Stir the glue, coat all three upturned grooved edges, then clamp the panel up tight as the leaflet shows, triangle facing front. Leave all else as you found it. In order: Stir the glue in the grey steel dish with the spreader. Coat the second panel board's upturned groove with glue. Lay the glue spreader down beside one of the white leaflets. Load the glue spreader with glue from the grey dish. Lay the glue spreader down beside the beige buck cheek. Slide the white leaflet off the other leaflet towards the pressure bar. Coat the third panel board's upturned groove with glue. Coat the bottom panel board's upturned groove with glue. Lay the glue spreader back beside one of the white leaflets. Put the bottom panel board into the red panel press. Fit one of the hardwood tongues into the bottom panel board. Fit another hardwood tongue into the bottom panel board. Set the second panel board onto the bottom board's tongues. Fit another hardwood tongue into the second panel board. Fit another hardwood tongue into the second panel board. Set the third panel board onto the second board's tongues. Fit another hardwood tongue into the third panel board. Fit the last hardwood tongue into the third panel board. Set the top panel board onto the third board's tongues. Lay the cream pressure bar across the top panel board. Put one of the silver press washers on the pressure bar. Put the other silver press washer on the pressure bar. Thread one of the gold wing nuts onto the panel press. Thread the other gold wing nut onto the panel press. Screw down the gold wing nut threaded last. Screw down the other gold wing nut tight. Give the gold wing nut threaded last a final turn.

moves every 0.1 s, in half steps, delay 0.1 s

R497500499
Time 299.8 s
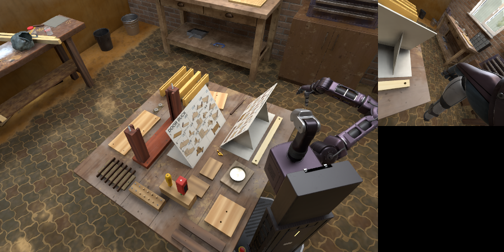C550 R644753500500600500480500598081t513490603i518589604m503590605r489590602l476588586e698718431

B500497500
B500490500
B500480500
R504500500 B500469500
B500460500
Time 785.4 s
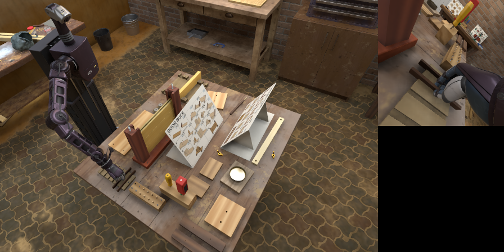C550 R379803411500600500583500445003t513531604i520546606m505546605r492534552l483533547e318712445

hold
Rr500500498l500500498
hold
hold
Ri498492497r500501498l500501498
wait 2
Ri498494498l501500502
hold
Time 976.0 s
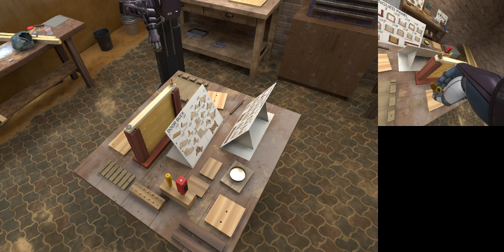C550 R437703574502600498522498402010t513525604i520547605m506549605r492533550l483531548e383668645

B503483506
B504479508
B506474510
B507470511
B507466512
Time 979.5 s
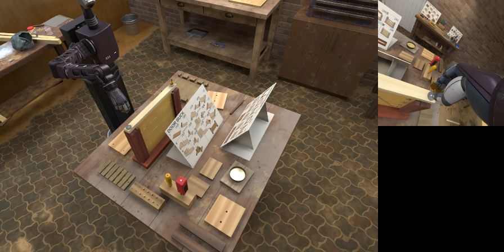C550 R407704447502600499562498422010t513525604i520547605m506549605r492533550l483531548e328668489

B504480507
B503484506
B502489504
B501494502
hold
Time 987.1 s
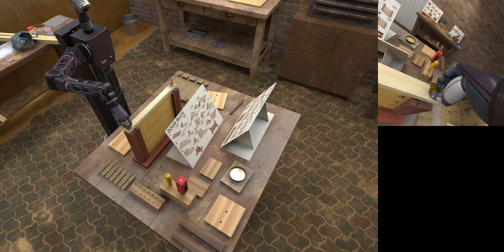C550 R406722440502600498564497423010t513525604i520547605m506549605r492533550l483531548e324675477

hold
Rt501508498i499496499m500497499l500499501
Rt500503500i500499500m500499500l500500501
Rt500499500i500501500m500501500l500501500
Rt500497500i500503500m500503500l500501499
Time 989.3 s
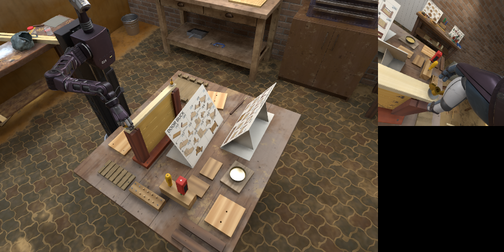C550 R406721440503600498564497423060t513503604i520576605m506576605r492534556l482532550e324675477

R499466503
R500454504
R500458504
R499474503
hold
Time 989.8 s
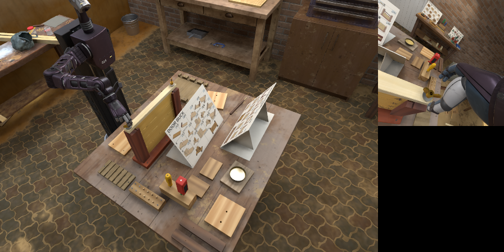C550 R406713440503600498564497423060t513503604i520576605m506576605r492534556l482532550e324672478

hold
R501498504
hold
R500498504m498487500
Rm497489502
Rm498482496
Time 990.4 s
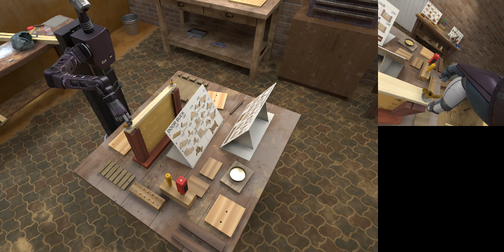C550 R406713440503600498564497423059t513503604i520576605m505573605r492534556l482532550e325672478

Rm500483494
Rm501483493
Rm501485492
Rm500486490
Rm500487490
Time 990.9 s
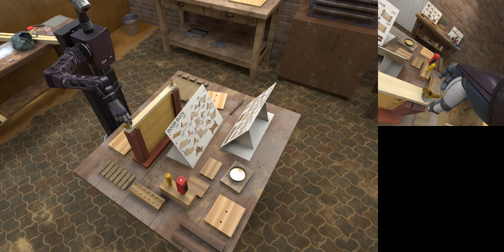C550 R406713440503600498564497423046t513503604i520576605m504547598r492534556l482532550e324672478

Rm500488489
Rm499490488
Rm501491487
Rm500492487
Rm501495488
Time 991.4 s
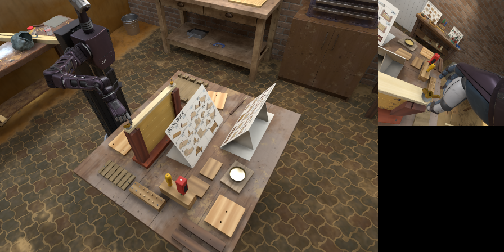C550 R406713440503600498564497423036t513503604i520576605m504527578r492534556l482532550e324672478

Rm500498491
Rm500501494
Rm500502495
Rm500502495
Rm500503495
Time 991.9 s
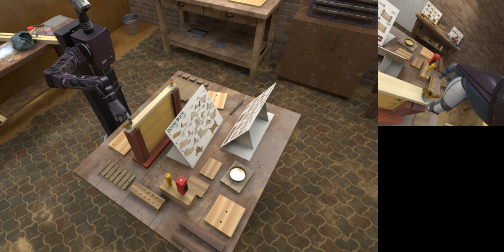C550 R406713440503600498564497423035t513503604i520576605m504525565r492534556l482532550e324672478

Rm500503496
R495498504500486500500m500503496
R491500506501470502500m500503496
R487502505501460502500m500503496
R488502507501458502500m500504496
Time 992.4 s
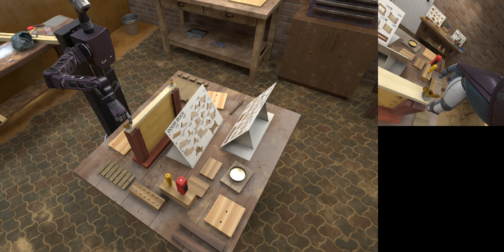C550 R405713440502600498571497430037t513503604i520576605m505529558r492534556l482532550e323673477

R488500507500458500500m500504497
R490500508500458500500
R490502506501458502500
R490502506501458502500
R488500507501458502500
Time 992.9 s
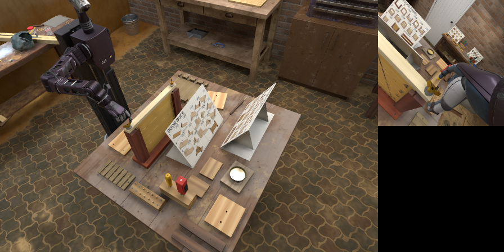C550 R402714441501600499593499463040t513503604i520576605m504534554r492534556l482532550e319677476

R488502507500456500500e500504500
R488504507501458502500e506506500
R490504506498458501500
R490512508499458503500
R490518508501460502500
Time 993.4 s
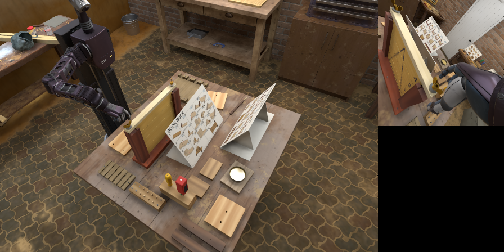C550 R399714442501600500600499495040t513503604i520576605m504534554r492534556l482532550e320679476

R492528507501474502500
R497536503
R510526492500498500500
R522510480
R524500475
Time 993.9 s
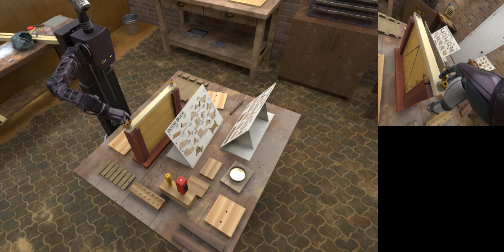C550 R399721442500600500599500514040t513503604i520576605m504534554r492534556l482532550e324683475

R516500474
R500498474
R490498474
R481500475
R477500479
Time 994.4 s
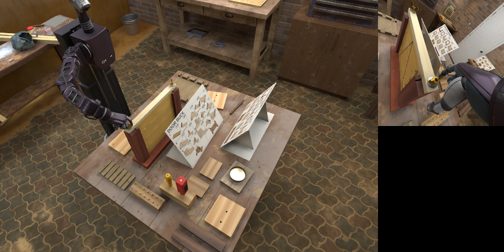C550 R401721435500600501599500515040t513503604i521577605m504534554r492534556l482532550e334684477

R471498488
R466498496
R467498509
R471498518
R477498529e446494494
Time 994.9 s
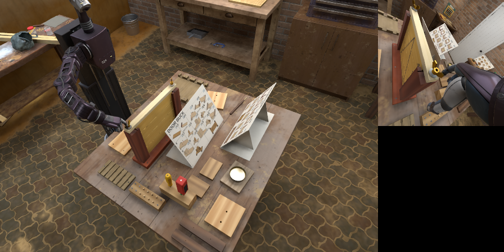C550 R394722432500600500599500514042t513503604i520580605m504534554r492534556l482532550e327685476

R484498535
R493498537
R504498537
R517498536
R523498532
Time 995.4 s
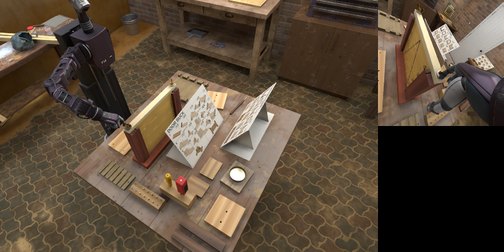C550 R392722438500600500599500514039t513503604i518574605m504534554r492534556l482532550e319684475

R520498524
hold
hold
hold
hold
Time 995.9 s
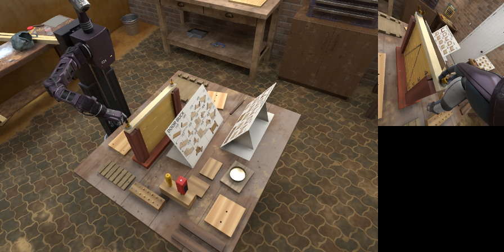C550 R395722442500600500599500514038t513503604i519573605m505534554r492534556l482532550e320684475

R515498505
R527498502
R532498498
R530498490
R522500480
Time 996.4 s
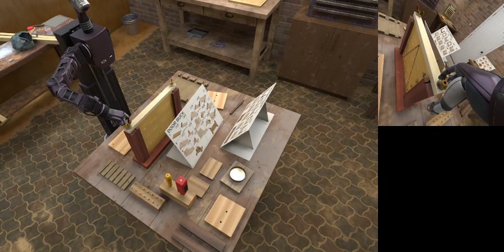C550 R399722441500600500599500515038t513503604i520573605m505534554r492534556l482532550e326684476

R513500473
R503500471
R494500470
R485500474
R477500479
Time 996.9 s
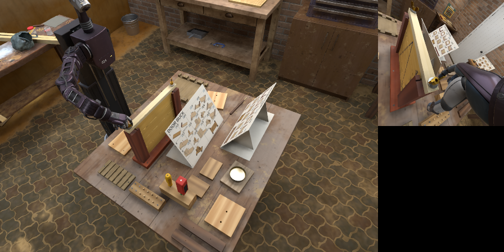C550 R402722435500600501599500515040t513503604i521576605m504534554r492534556l482532550e334684477

R470498489
R466498496
R468498506
R469498515
R476498525e445494496
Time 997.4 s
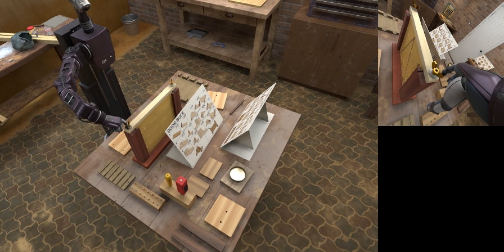C550 R395722432500600500599500514042t513503604i520580605m504534554r492534556l482532550e327685476

R483498533
R493498537
R503498540
R513498538
R522498532
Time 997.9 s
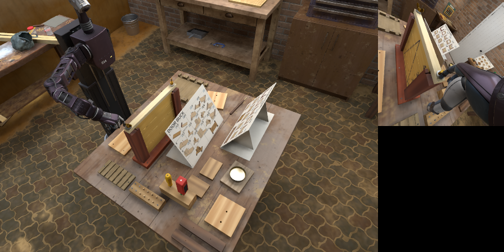C550 R392722438500600500599500514039t513503604i518575605m504534554r492534556l482532550e320684475

R529498525
R534500514
R534500504
R532500494
R526498483
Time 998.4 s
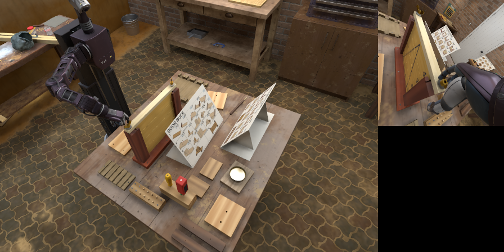C550 R398722441500600500599500514038t513503604i520572606m504534554r492534556l482532550e323684476

R516498476
R506500472
R497500471
R487500473
R480500478
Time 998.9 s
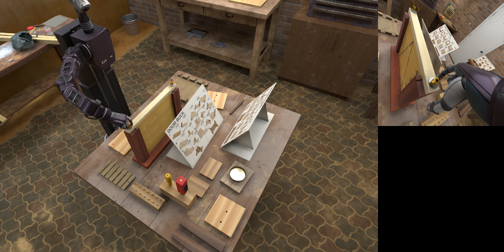C550 R402722435500600500599500515040t513503604i521576605m504534554r492534556l482532550e334684477

R472500485
R469498493
R467498505
R468498513
R479498513
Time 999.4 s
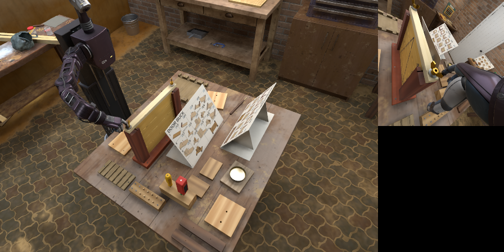C550 R396722432500600500599500515042t513503604i520580605m504534554r492534556l482532550e331685476

hold
R499498507
hold
hold
R491498516
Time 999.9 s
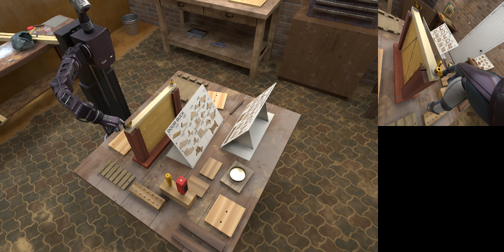C550 R393722433500600500599500514041t513503604i519578605m504534554r492534556l482532550e327685476

R487498527e464496495
R491498536e460494497
R500498539
R510498537
R519498531
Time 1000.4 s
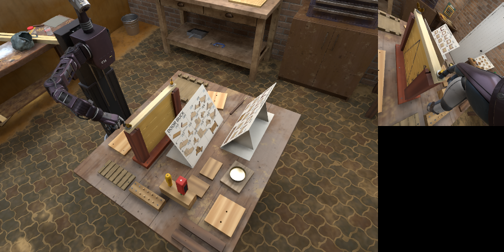C550 R392722438500600500599500514039t513503604i518575605m504534554r492534556l482532550e319684475

R528498526
R533498517
R535498506
R533498495
R526498485
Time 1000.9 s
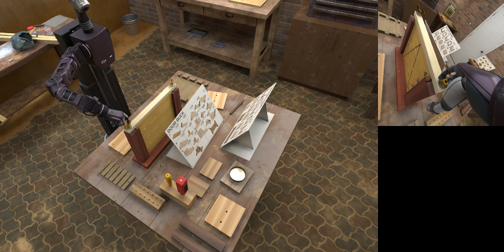C550 R398722441500600500599500514038t513503604i520572605m504534554r492534556l482532550e325684476

R519498477
R510500472
R501500471
R491500471
R481498475
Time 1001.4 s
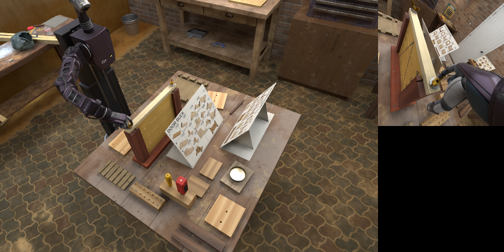C550 R402722435500600501599500515040t513503604i521576605m504534554r492534556l482532550e335685477

R474498483
R468498491
R468498500
R467498509
R471498520
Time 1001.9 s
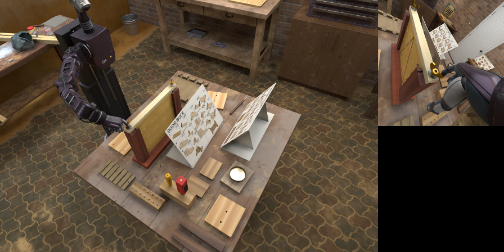C550 R396722432500600500599500514042t513503604i520580605m504534554r492534556l482532550e329685476

R477498529e445494496
R488498535
R497498540
R507498538
R517500536
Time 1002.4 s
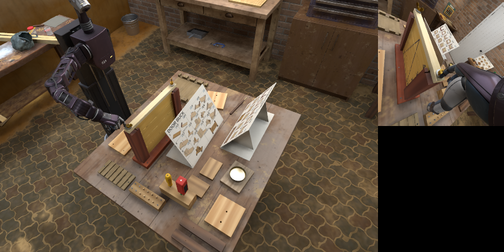C550 R392722437500600500599500514040t513503604i518577605m504534554r492534556l482532550e319684475

R525500529
R530500522
R529498514
R525500507
R518500501
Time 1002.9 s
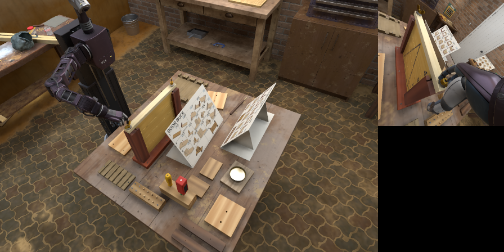C550 R397722442500600500599500514038t513503604i520572606m504534554r492534556l482532550e322684475

R513494499
R505466502
R501442504
R498450505
R498478505
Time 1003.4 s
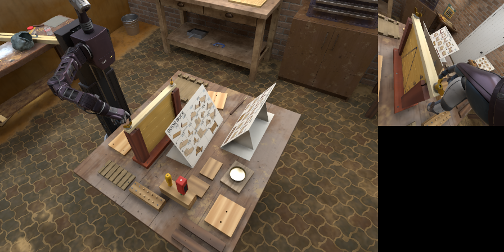C550 R400717441500600500599500514039t513503604i520575605m504534554r492534556l482532550e325682476

hold
hold
hold
R525498540500490500500
R548496576500482500500e513494501
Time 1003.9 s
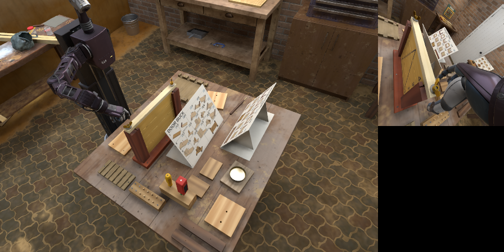C550 R399714441500600500599500514039t513503604i520575605m504534554r492534556l482532550e326681476

R562494596500476500500e523490504
R561494594499476498500e530488505
R561498594499474498500
R561498592500474500500
R561498594502474499500
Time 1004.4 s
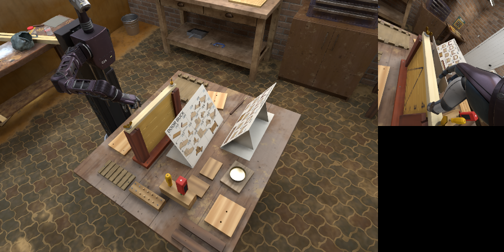C550 R413714462500600500594500533039t513503604i520575605m504534554r492534556l482532550e332679477

R560498595502474499500
R560500595500474500500e555494519
R559500593500476500500e556492523
R561500594500476500500e563492529
R561502594500478500500
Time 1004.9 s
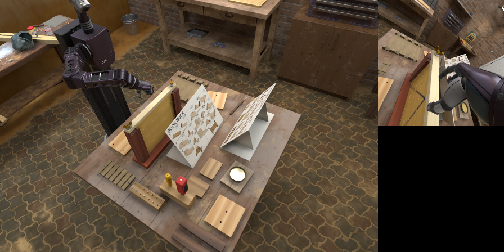C550 R430714487500600500584500555039t513503604i520575605m504534554r492534556l482532550e349677483

R563502591500480500500
R563502591499482498500
R563502591499484498500
R558500586499486498500
R538500558500490500500
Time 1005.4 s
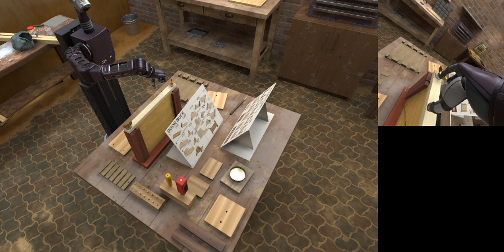C550 R444715507500600500574500567039t513503604i520575605m504534554r492534556l482532550e363678492

R514500524e517496517
hold
hold
R499498503
R501506504
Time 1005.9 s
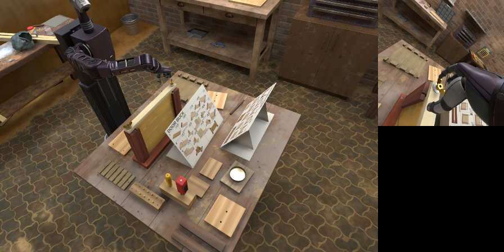C550 R449715514500600500571500570039t513503604i520575605m504534554r492534556l482532550e368678497

R501520504
R499532503
R499534503
R508524503
R525512503
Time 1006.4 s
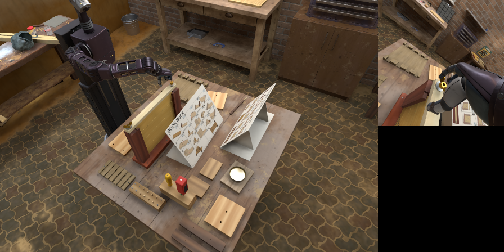C550 R449720514500600500571500570039t513503604i520575605m504534554r492534556l482532550e368681496

R534502499
R534500493
R524500484
R514500477
R506498472
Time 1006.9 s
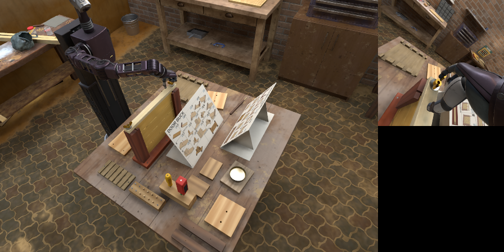C550 R456722512500600500571500570040t513503604i521576605m504534554r492534556l482532550e377684504

R501498470
R491500471
R481500475
R473498481
R468498489
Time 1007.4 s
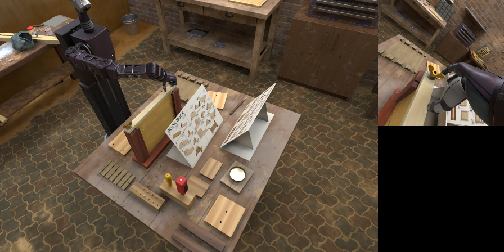C550 R455722506500600500571500570041t513503604i521579605m504534554r492534556l482532550e377684504

R466500501e457490457
R467500513
R470498523
R478498530
R486498536
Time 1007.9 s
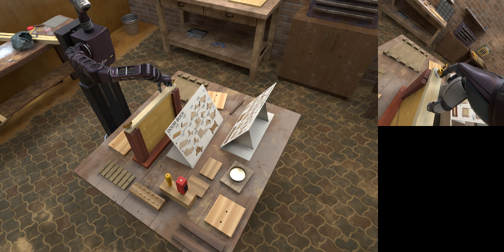C550 R449722505500600500572500569041t513503604i518578605m504534554r492534556l482532550e368682495

R497500540
R507500540
R517500536
R525498529
R529498519
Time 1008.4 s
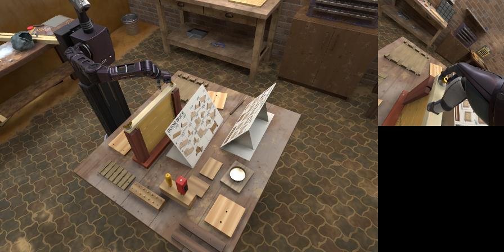C550 R449722513500600500572500570038t513503604i519572606m504534554r492534556l482532550e369682496

R531500507
R529500497
R525500488
R520500479
R512500471
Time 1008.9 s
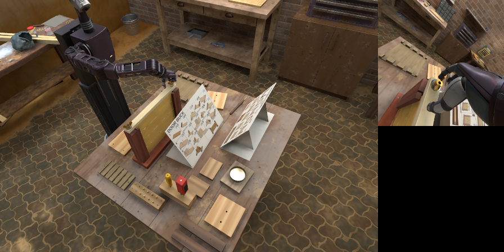C550 R455722513500600500571500570039t513503604i521574605m504534554r492534556l482532550e375683502

R503500469
R493498471
R483498474
R475500480
R470500489
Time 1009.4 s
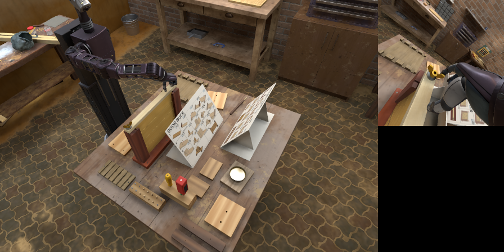C550 R456722506500600500571500570041t513503604i521579605m504534554r492534556l482532550e377684505

R465500499e454490456
R465498510
R470498521
R477498529
R484498536
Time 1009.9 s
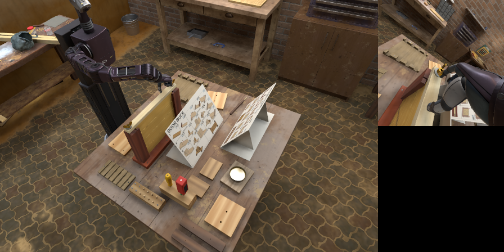C550 R448722505500600500572500569041t513503604i518578605m504534554r492534556l482532550e367682494

R492498540
R503500540
R515500537
R516500530
R510498520
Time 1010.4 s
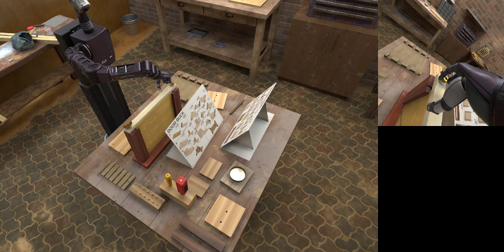C550 R448722512500600500572500570038t513503604i519572605m504534554r492534556l482532550e367682495

R504498509
hold
hold
R511498506
R525498507
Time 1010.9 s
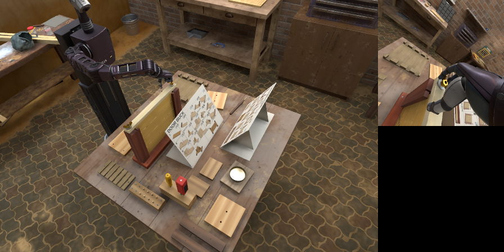C550 R449722514500600500571500570038t513503604i520573605m504534554r492534556l482532550e369682496

R531498503
R530500494
R524500484
R518500475
R508500471
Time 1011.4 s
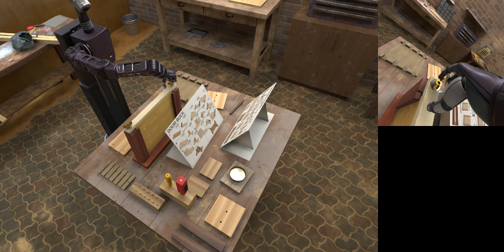C550 R456722512500600500571500570039t513503604i521575605m504534554r492534556l482532550e377684505

R501500470
R491500471
R481500475
R474500483
R468500491
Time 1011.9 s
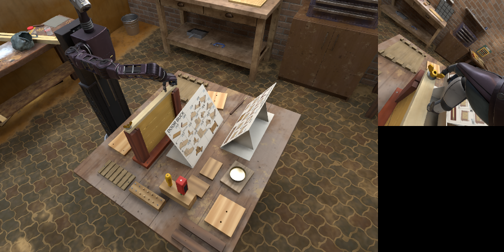C550 R455722505500600500571500570041t513503604i521579605m504534554r492534556l482532550e376684503

R466498501
R466498512e456488461
R470498523
R475498529
R486500536
